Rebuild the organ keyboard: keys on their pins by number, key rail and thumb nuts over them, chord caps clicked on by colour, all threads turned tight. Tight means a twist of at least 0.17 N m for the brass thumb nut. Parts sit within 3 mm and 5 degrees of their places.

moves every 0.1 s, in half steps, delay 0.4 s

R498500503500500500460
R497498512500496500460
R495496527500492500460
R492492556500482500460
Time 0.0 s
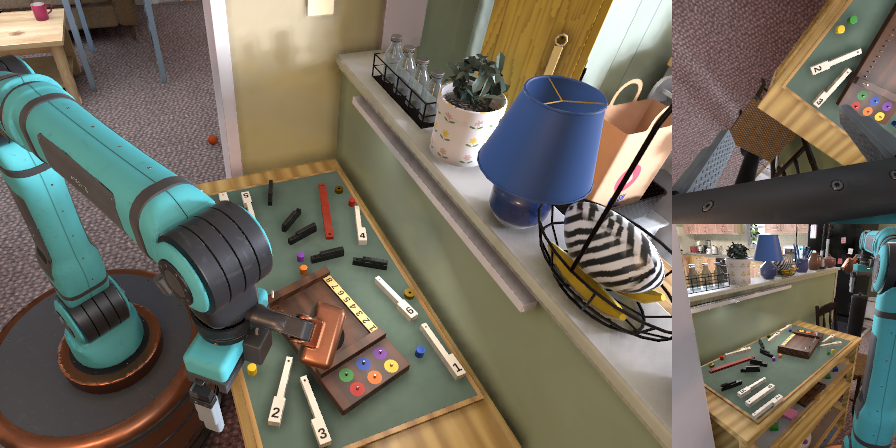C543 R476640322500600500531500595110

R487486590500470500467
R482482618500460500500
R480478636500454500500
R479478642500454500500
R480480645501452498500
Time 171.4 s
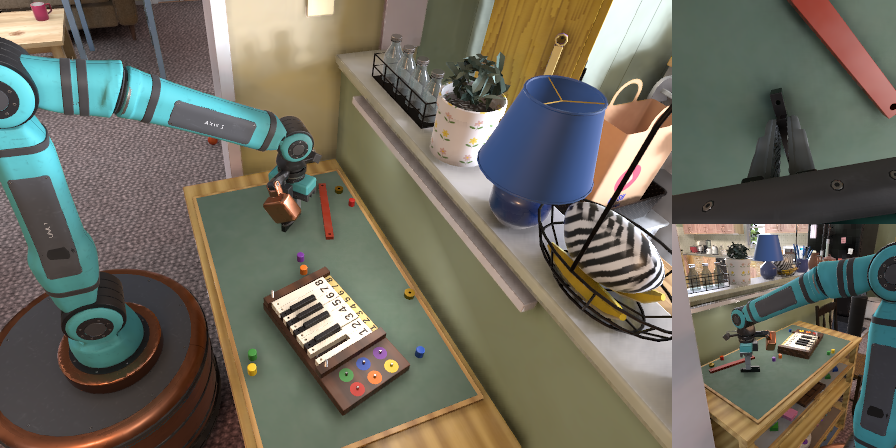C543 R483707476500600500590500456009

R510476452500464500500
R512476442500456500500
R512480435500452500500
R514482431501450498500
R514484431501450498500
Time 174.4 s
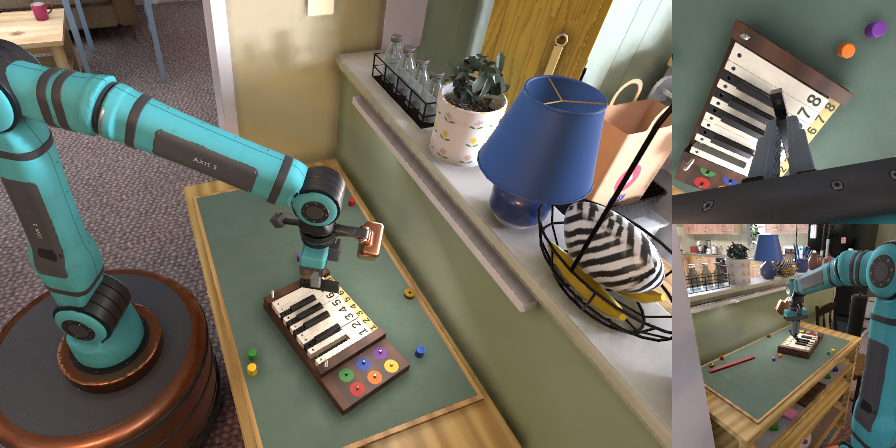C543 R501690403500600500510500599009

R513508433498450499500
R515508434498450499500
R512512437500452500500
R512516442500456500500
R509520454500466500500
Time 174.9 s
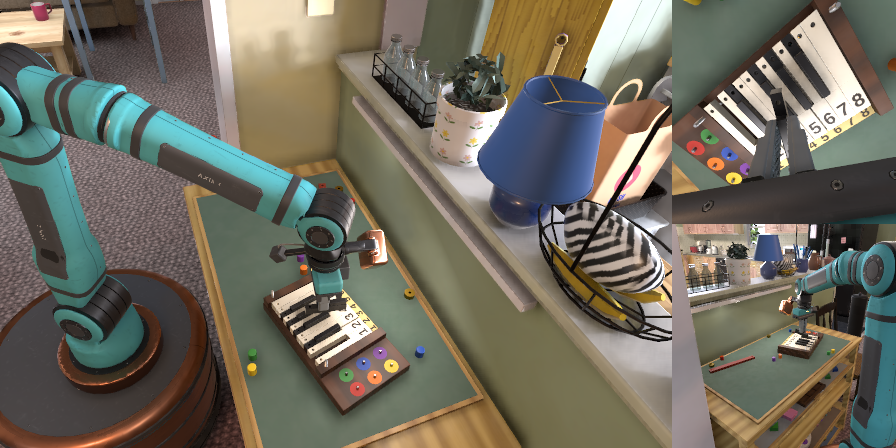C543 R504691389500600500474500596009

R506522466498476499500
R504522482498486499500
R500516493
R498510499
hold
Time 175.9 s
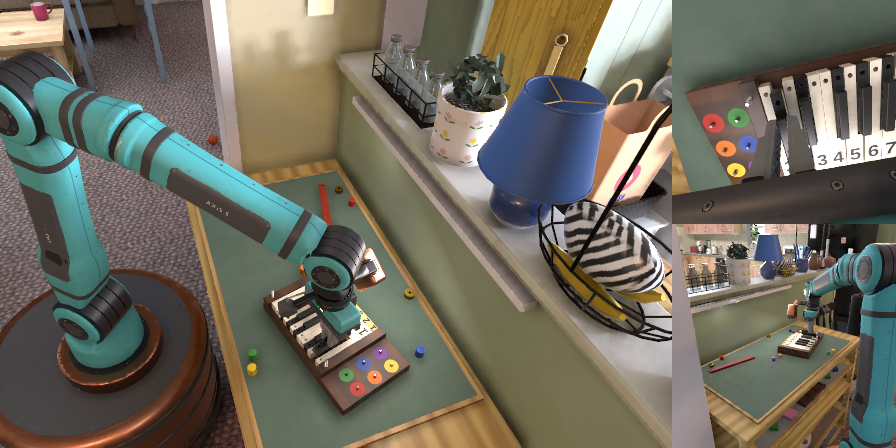C543 R508697375501600500441500581009

R498514499
R498514499
R500514500
R499518502
R499524502
R499528502
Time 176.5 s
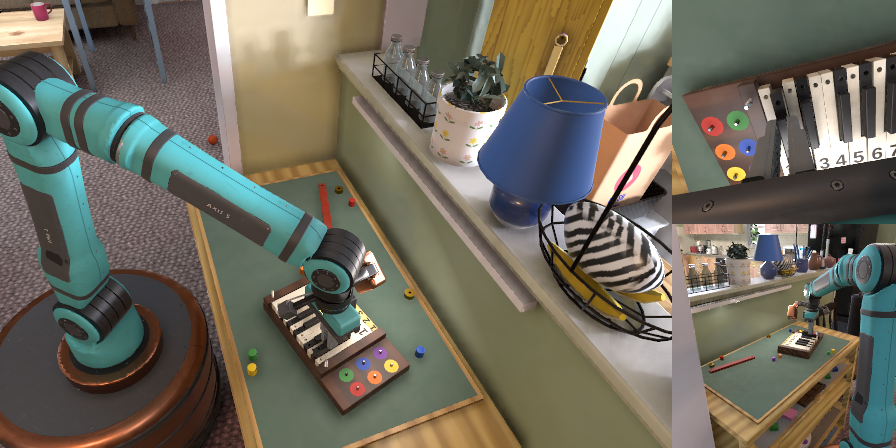C543 R508699375501600500442500581009

R499528502
R499530502
hold
hold
R499518502
R499508502
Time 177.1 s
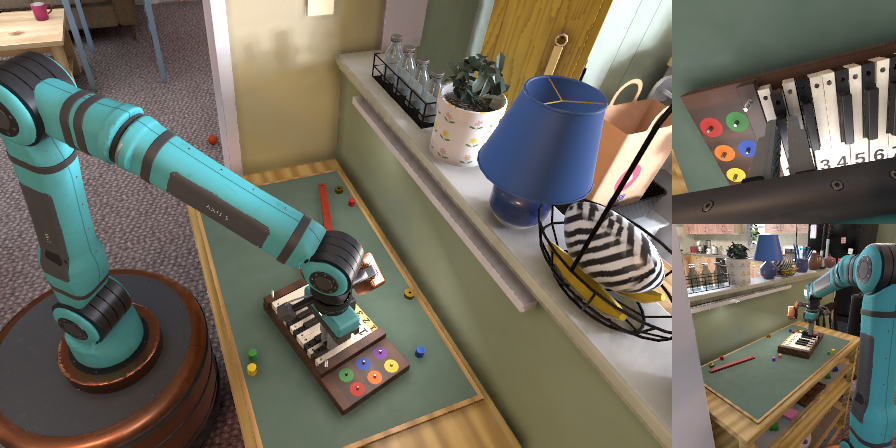C543 R508699375502600501442500582009

R499496502
R498488499
R498486499
hold
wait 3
R497500501503500495500
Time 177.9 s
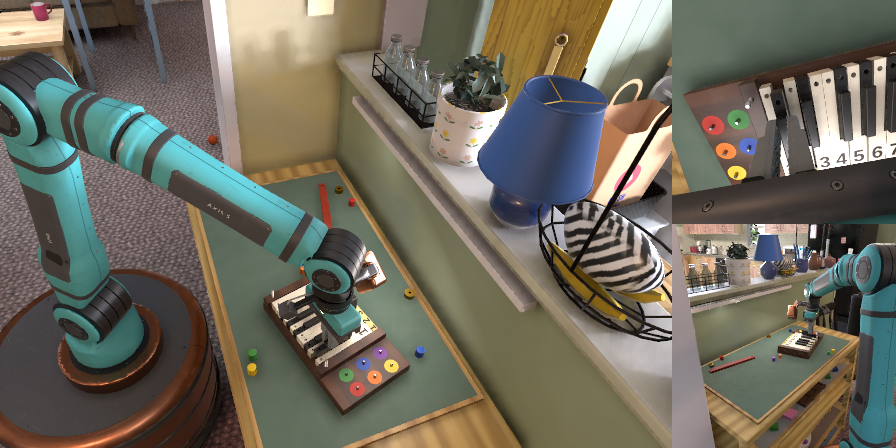C543 R508698375501600500442500581009

R496502500506498490500
R496504500506498490500
R496506500
R500506500
hold
hold
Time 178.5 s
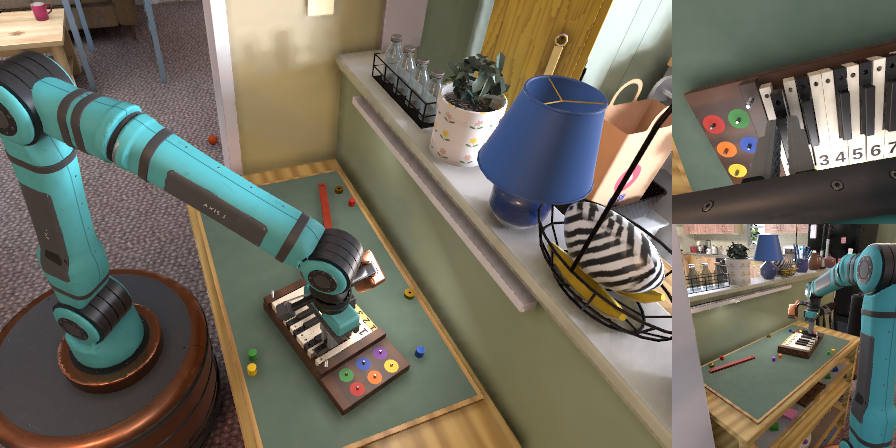C543 R507698375505600503442500581009

R499502502
hold
R498504503
hold
hold
R500502500
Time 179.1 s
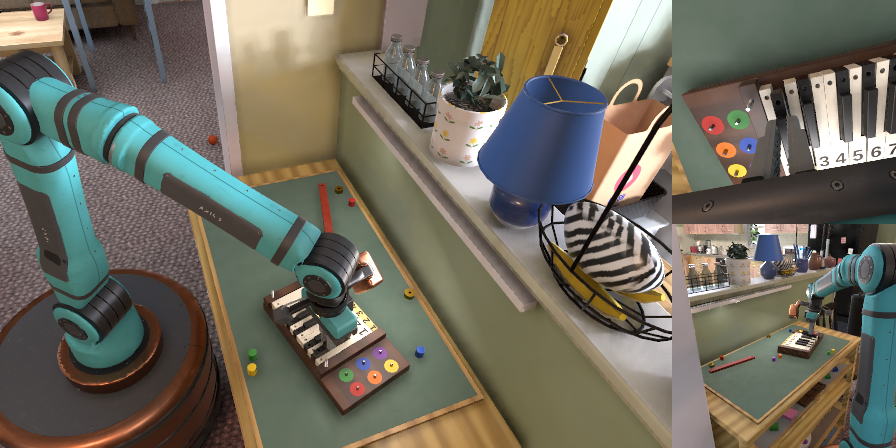C543 R508699375505600503441500581009

hold
R501504498
hold
R497506501
R497508501500500500500
R498514503497500505500
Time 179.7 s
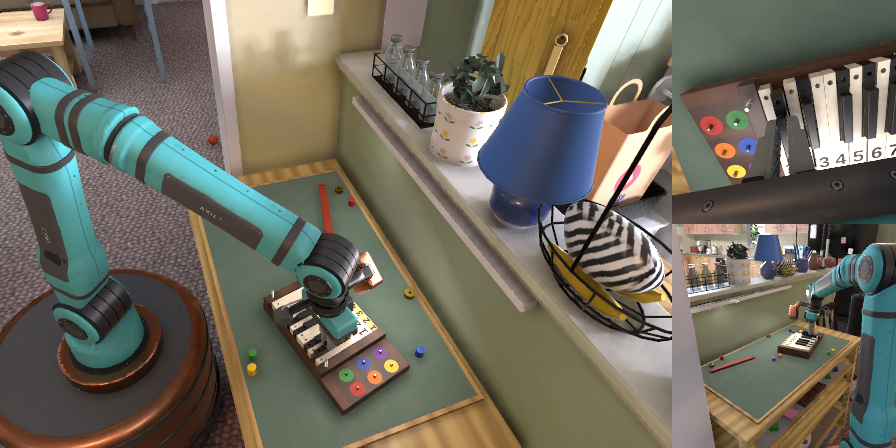C543 R508699375505600503441500581009

R498522503494500510500
R500526504
R499528502
R499528502
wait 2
R499524502
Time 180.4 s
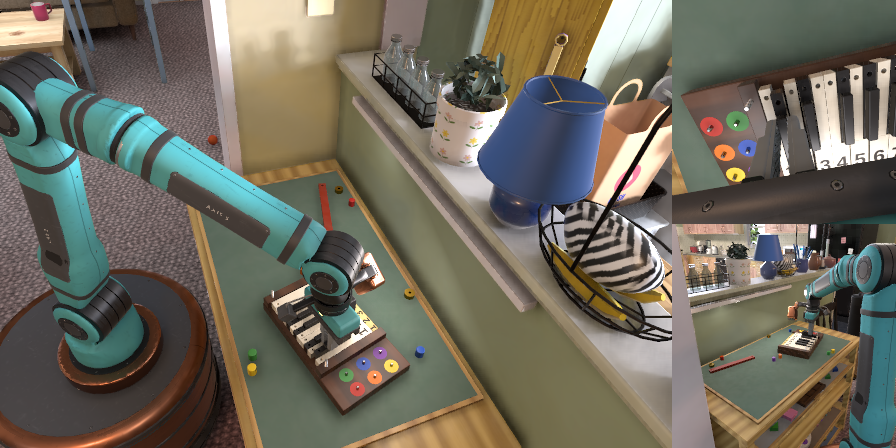C543 R508699375501600500441501581009

R499516502
R497504501
R496494500
R494488499
R492486498
hold
R496496500
hold
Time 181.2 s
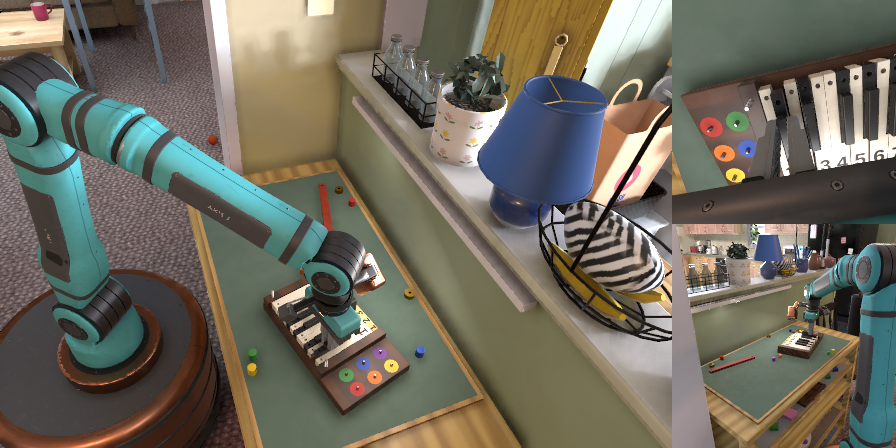C543 R508699375501600501441500581009

hold
R497502501
R497504498
R497508498
R498510499
R499512502
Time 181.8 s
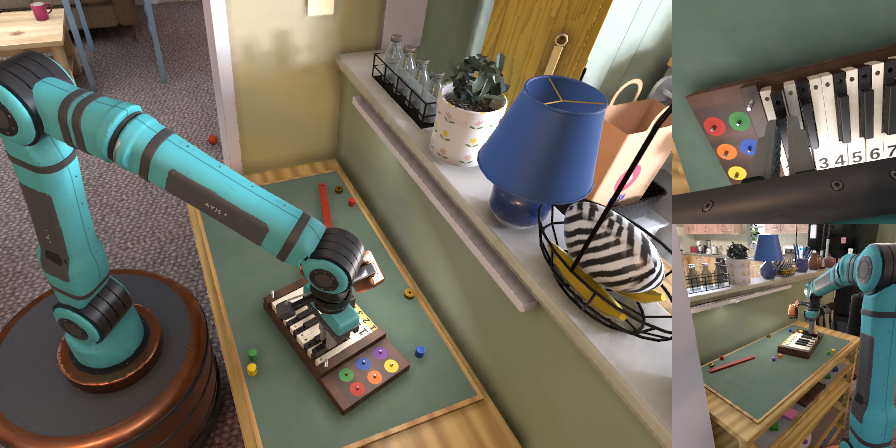C543 R507697374501600500441500581009

R499514502
R499516502
R499520502
R500520500
R500516500
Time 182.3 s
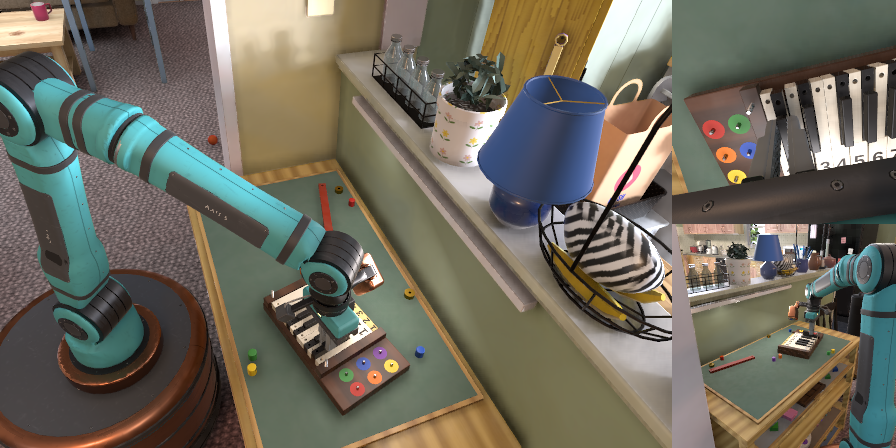C543 R507699374501600500441500581009

R498510499
hold
hold
R498504499500500500507
hold
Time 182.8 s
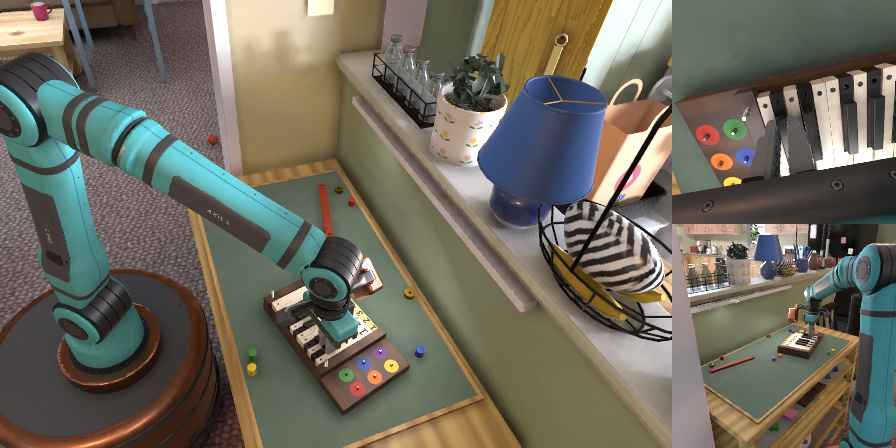C543 R507702374500600501441500581009

hold
R499502502
hold
hold
hold
R497490501
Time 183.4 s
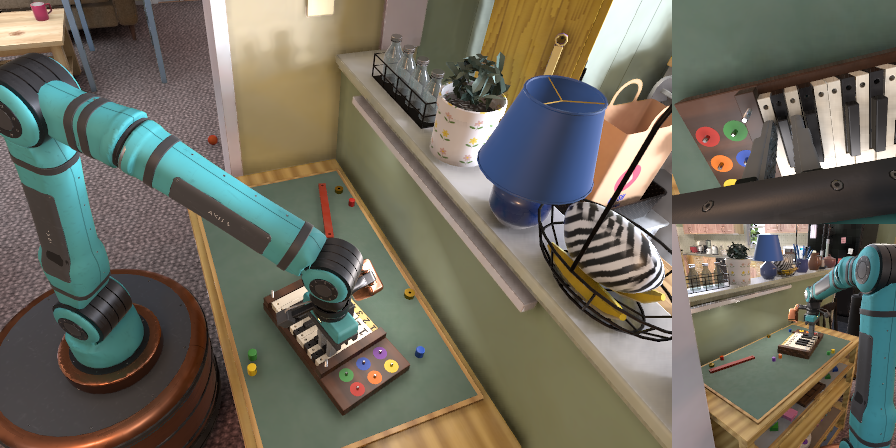C543 R507703374500600501442500581016

R499478502
R499472509500506500500
R499474521500512500500
R497478543500524500500
R498478564500534500500
R498480581500544500500
R500482589500548500500
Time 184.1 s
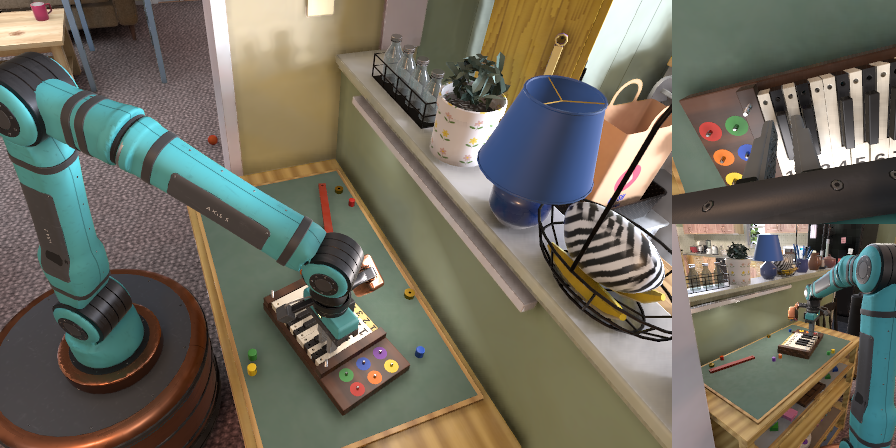C543 R507699375500600501444500583016

R499486591500550500500
R498488592500550500516
R499492591500550500500
R499494591500550500500
R499496591501550498500
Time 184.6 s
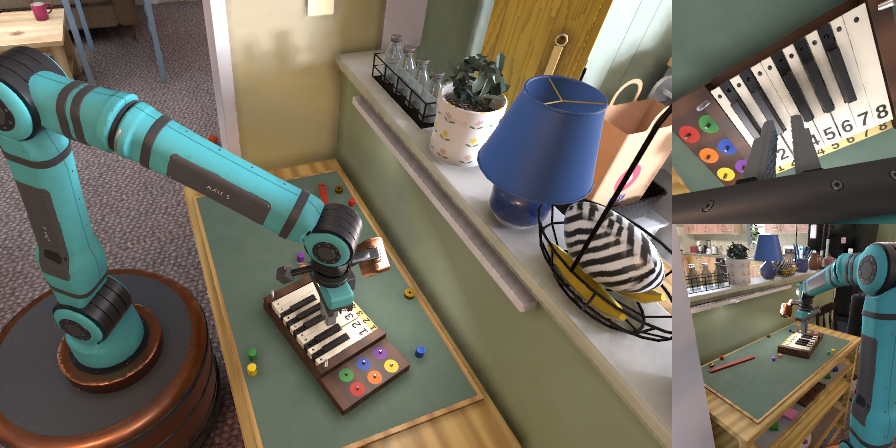C543 R507695391500600500470500595016

R499496591501550498500
R497496590503550499500
R497498590502550501500
R499498591502550501500
R499500591500550500500
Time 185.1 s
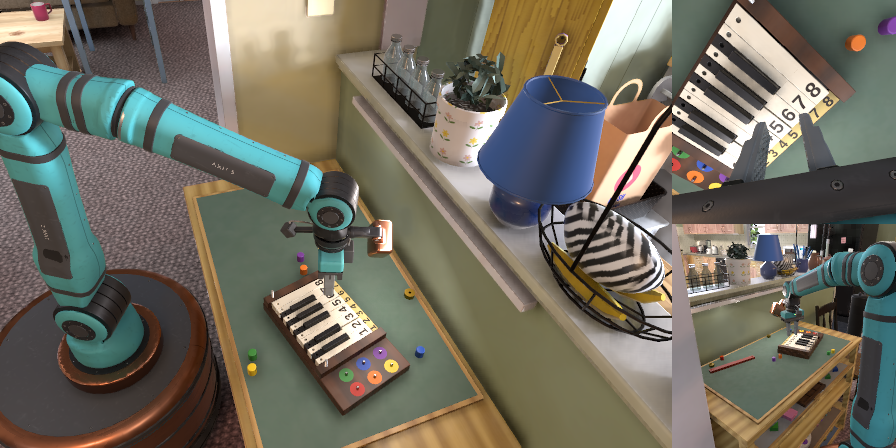C543 R506693410500600500507500600032

R499500591501550498500
R497502590501550498500
R497504590501550498500
R500506589500550500500
R500508589502550501500
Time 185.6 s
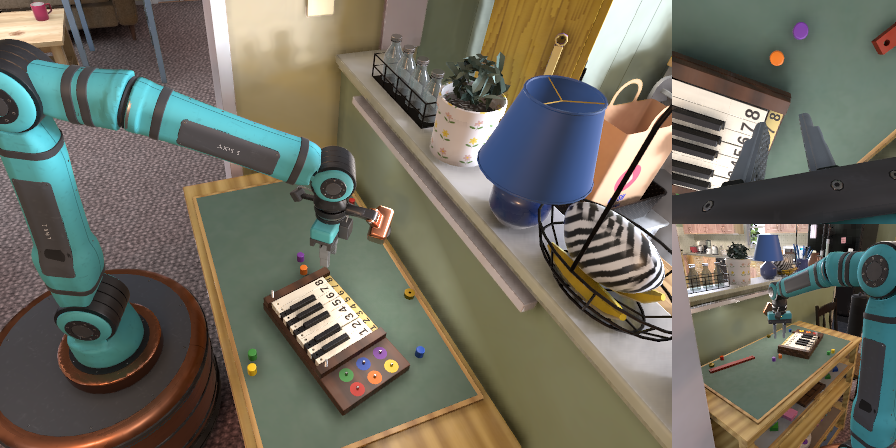C543 R506693429500600500542500591032

R500508589502550501500
R497510590502550501500
R497510590500550500500
R499512591500550500500
R499514591500550500500
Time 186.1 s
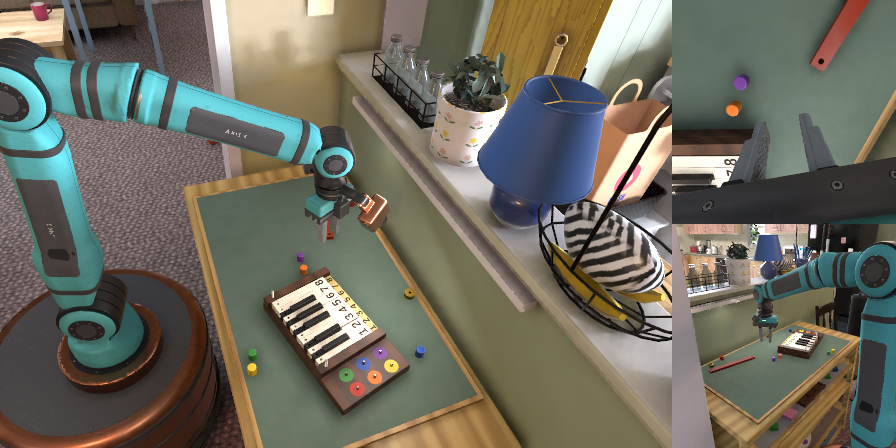C543 R506694447500600500572500570032

R497518590502550501500
R498520588503550499500
R498524583501548498500
R499526574500542500500
R498528553500530500500
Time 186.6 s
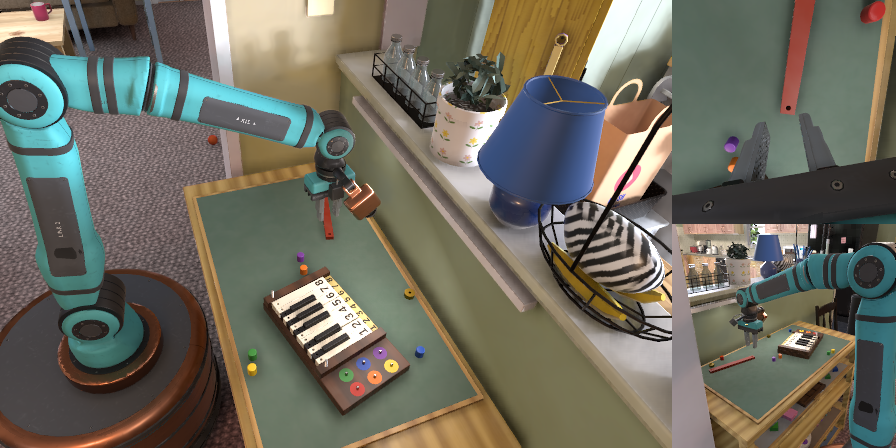C543 R506696467500600499592500539032

R497526531502518501500
hold
R498510503
hold
hold
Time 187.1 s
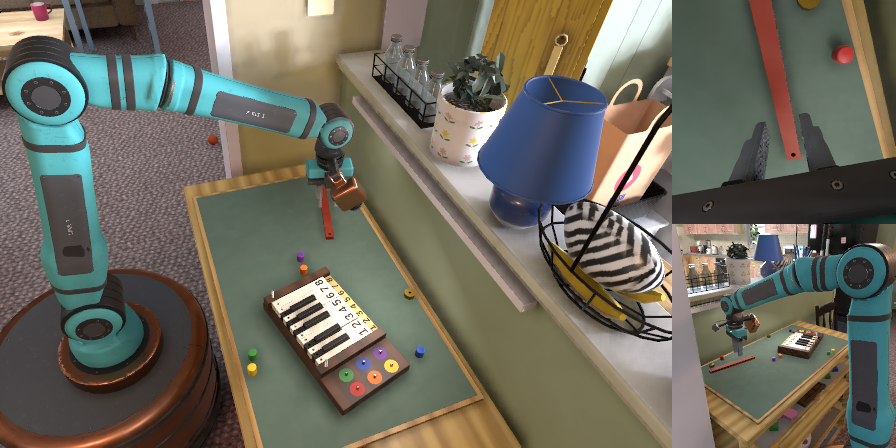C543 R505702481500600500599500513032

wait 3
R497500498
hold
hold
R497512498
R497526498
R497538498
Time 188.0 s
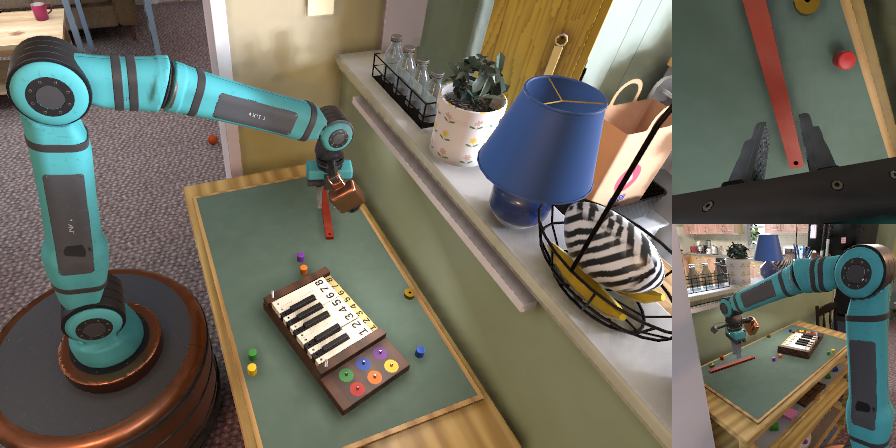C543 R505703481500600500599500512032

R497542501
R497538501
R497532501
R497520498
hold
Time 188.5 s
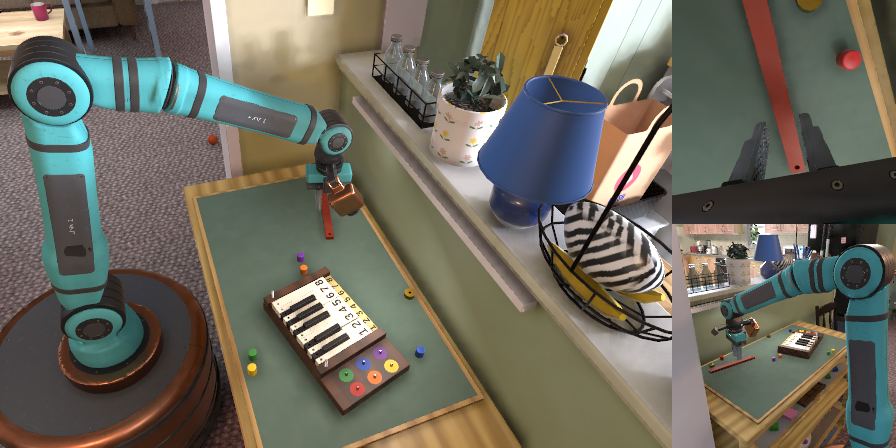C543 R505707481500600500599500512032

hold
hold
R498500499500500500495
hold
R498500499500500500495
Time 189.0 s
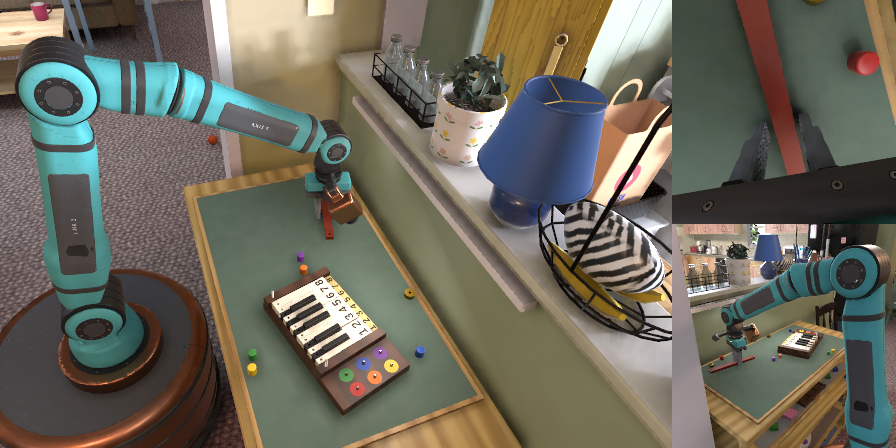C543 R505712481500600500599500512032

hold
R498500499501500498495
hold
R498502499500500500495
hold
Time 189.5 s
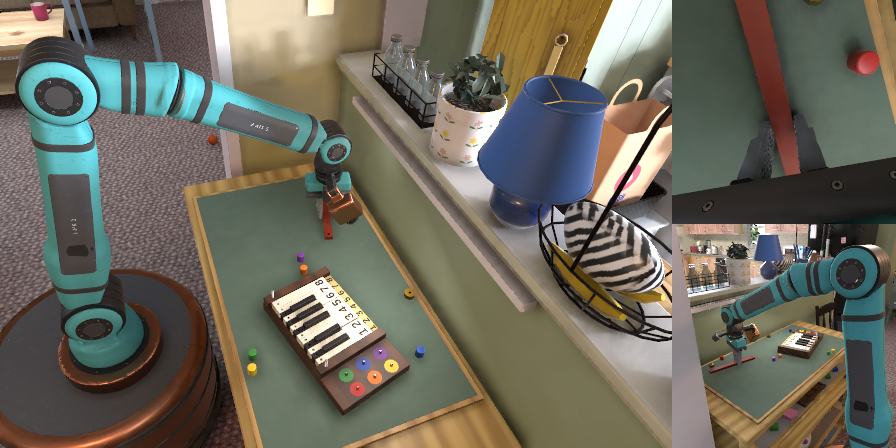C543 R505712481500600500599500512022

R498502499500500500495
R498502499500500500504
hold
hold
R498482499
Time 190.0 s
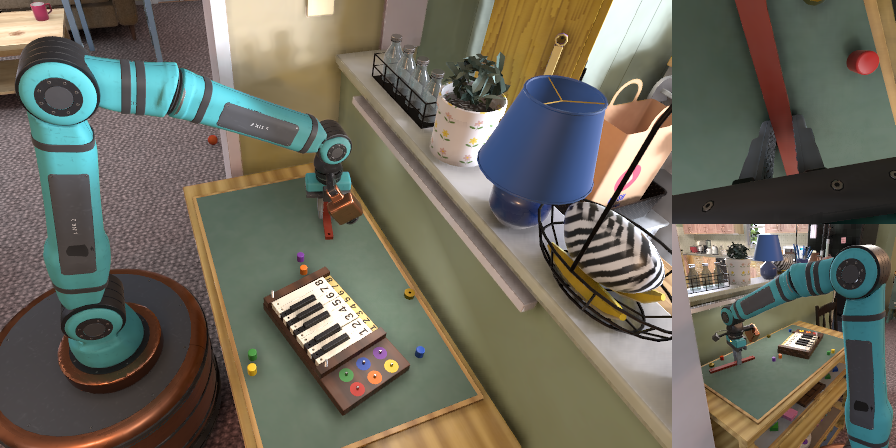C543 R505712481500600500599500512020

R498464499
R496456491
R495460478501498498500
R493462446501492498500
R489458414500488500500
R485456386500484500500
R481456369498482499500
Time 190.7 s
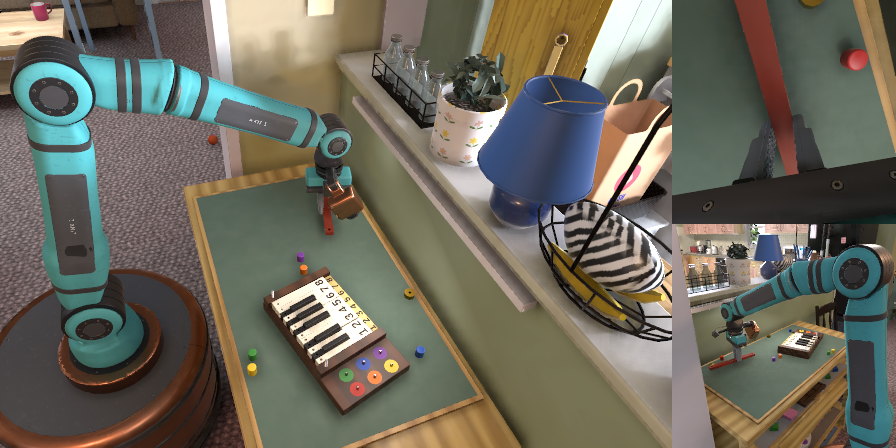C543 R505706480500600500599500512020

R481462362498480499500
R481466358498478499500
R483472356499478502500
R483474356497478501500
R481478355497480501500
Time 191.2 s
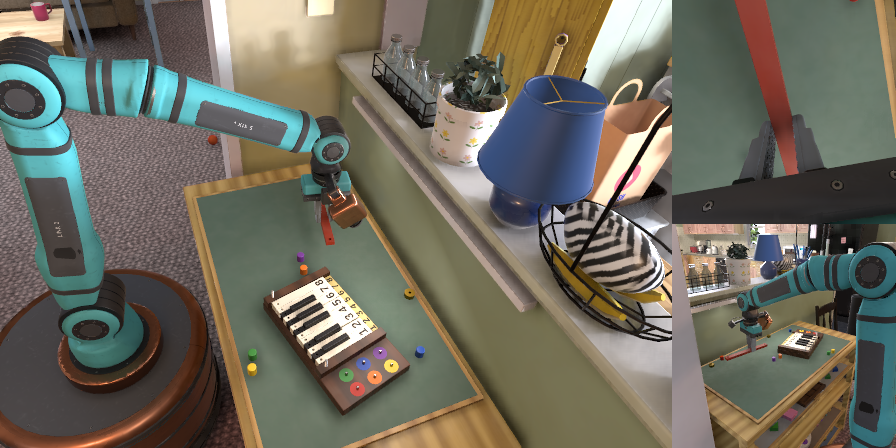C543 R503698458500600501597500523020

R481482355498480499500
R481486355498480499500
R482490353498478499500
R482494353497478501500
R482496353499478502500
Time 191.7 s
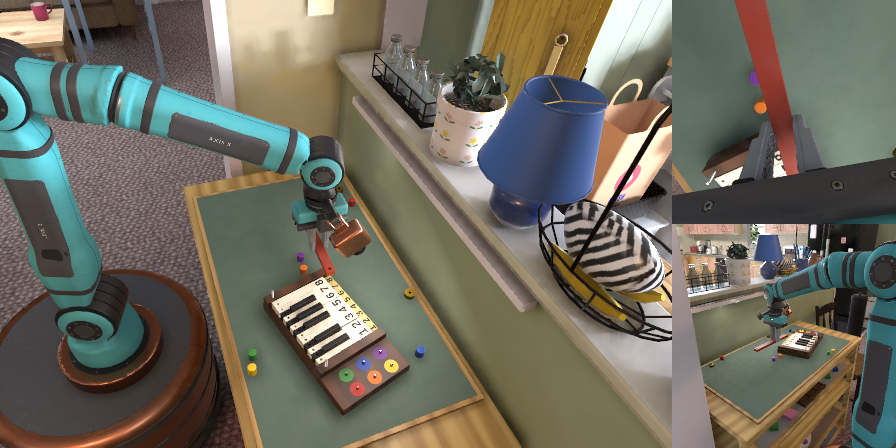C543 R500692428500600501593500537020

R483502356499480502500
R484510361498480499500
R486518384498484499500
R489526411498486499500
R492526448
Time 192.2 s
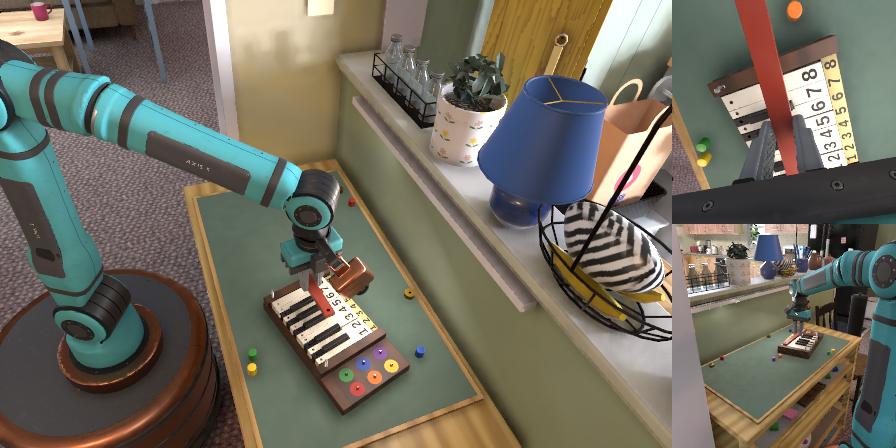C543 R497690397499600501586500551020

R497524475
hold
hold
hold
hold
